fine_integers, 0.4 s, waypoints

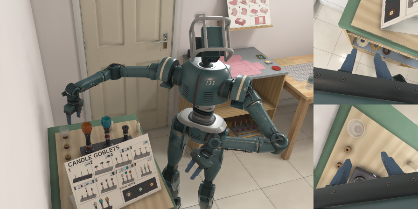R 416 -628 1019, -1 -12 -99, -100 2 1, 71. L 445 112 969, 44 -34 -83, -60 -80 0, 42. Base. Camera 1506 424 2115, -75 -36 -56, -45 89 3
41561,-62806,101897,21340,-21694,1191,7052,44502,11157,96928,26944,-9032,8063,4152,0,0,0

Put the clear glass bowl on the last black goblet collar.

42903,-70417,95336,20672,-17930,5458,7052,44498,11157,96931,26943,-9031,8062,4152,-9,-8,0
